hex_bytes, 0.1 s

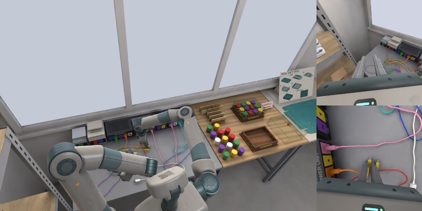R -45 1332 890, 21 98 1, 4 0 -100, 12. L -208 945 511, -75 57 33, 40 0 92, 30. Base. Camera 1348, 2 71 71, 100 -3 0

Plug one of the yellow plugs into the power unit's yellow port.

8147FF7A37FC8017E6FFF800800800800800800C44800800800
